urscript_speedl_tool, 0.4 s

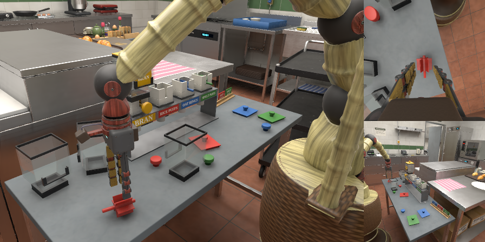R -141 473 593, 1 100 1, 50 0 -87, 53. Base. Camera 566, 1 43 90, 100 -3 0

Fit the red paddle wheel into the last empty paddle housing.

speedl(in_tool([-0.001, 0.000, 0.058, 0.00, 0.00, 0.00]), a=5)
rq_move(152)
set_base([0.000, 0.000, 0.000])
